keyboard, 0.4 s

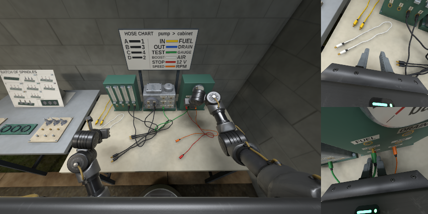R 217 605 564, 0 86 50, 100 0 1, 13. L -342 578 323, -18 77 62, 98 8 18, 31. Base. Head 0 48. Camera 718, 0 74 67, 100 0 0

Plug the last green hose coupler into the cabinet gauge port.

R> w6 x13
